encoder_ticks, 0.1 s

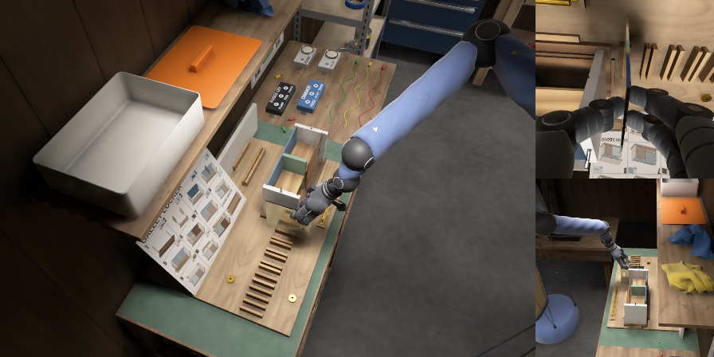R joints 101 39 -124 106 -46 -23 57, 858 -211 186, 46 6 -88, -9 100 2, 0, tips 0 -10 176, 15 10 178, -15 10 177. Torso joints 900. Base. Camera 615 493 1332, 28 -54 -79, -89 -45 -1
3201,2496,635,3259,1526,1792,2697,0,0,-10,176,15,10,178,-15,10,177,900,0,0,2048

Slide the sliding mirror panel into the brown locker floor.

3226,2508,645,3302,1485,1783,2737,0,0,16,162,15,-10,168,-15,-9,168,900,0,0,2048
